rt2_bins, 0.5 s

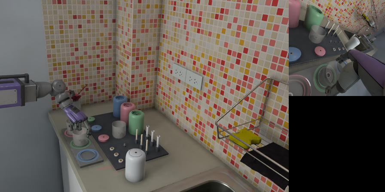R 594 -186 78, -2 1 -100, 27 -96 -1, 83, tips 15 -2 122, 24 96 121, 7 96 123, -8 29 73, -18 31 65. Base. Camera -36 -1105 746, 70 59 -40, 66 -75 5

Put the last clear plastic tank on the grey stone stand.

0 128 128 139 128 128 128 29 128 128 128 127 128 128 128 128 128 128 129 132 128 128 129 128 128 128
